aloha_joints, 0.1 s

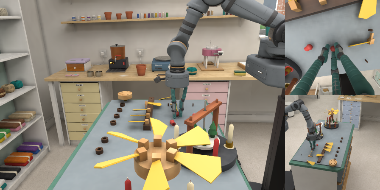R joints -73 87 53 102 -7 29 128, 474 57 845, 0 0 -100, 51 -86 0, 21. Torso joints 816. Base. Camera 526 959 1256, 11 -94 -33, -99 -10 -4
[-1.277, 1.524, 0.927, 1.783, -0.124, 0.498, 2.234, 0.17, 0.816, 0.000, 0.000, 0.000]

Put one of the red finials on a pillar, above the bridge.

[-1.277, 1.522, 0.924, 1.784, -0.122, 0.502, 2.232, 0.00, 0.816, 0.000, 0.000, 0.000]
